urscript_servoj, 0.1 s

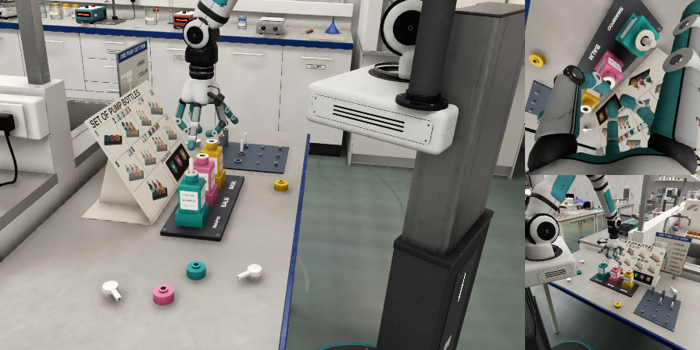R joints -24 33 117 2 30 7, 484 195 205, 0 1 -100, 96 27 0, 22, tips 0 -19 133, 111 -36 131, 11 15 133, -11 15 133, -113 -37 129. Torso joints 868. Base. Camera -357 1007 633, 56 -71 -42, -77 -63 4
servoj([-0.4204, 0.5716, 2.0340, 0.0276, 0.5312, 0.1271])
rq_move(220)
set_thumb([0.000, -0.019, 0.133])
set_index([0.111, -0.036, 0.131])
set_middle([0.011, 0.015, 0.133])
set_ring([-0.011, 0.015, 0.133])
set_little([-0.113, -0.037, 0.129])
set_torso([0.868])
set_base([0.000, 0.000, 0.0000])

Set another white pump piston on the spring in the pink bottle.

servoj([-0.3082, 0.5917, 2.0135, 0.0086, 0.5369, 0.0134])
rq_move(219)
set_index([0.113, -0.037, 0.128])
set_ring([-0.011, 0.016, 0.132])
set_base([0.000, 0.000, 0.0001])
